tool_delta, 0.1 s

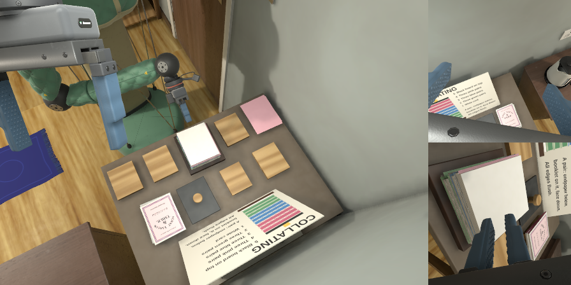R -85 932 477, 34 62 -70, 27 -78 -57, 14. L -154 268 114, 11 69 -72, -97 21 6, 110. Base. Camera 1859, 2 93 38, 100 -2 0

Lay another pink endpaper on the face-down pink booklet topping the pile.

R501510492503499500500 L500499500500500500500 B500500500
